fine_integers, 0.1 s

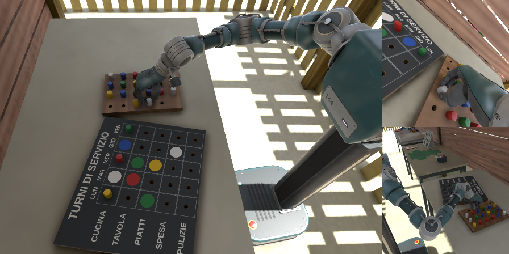R 573 -267 43, 0 1 -100, 100 -5 0, 12, tips 15 32 124, 24 60 125, 6 59 125, -9 41 57, -21 40 52. Base. Camera 574 315 715, -16 -55 -82, -98 18 7
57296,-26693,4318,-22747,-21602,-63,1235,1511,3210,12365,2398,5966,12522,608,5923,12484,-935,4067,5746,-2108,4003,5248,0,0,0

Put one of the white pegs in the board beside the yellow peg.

57284,-26708,5336,-22748,-21605,-69,0,1618,4509,11966,2260,5257,12298,587,5328,12245,-1035,4167,5646,-2108,4104,5148,-1,0,0
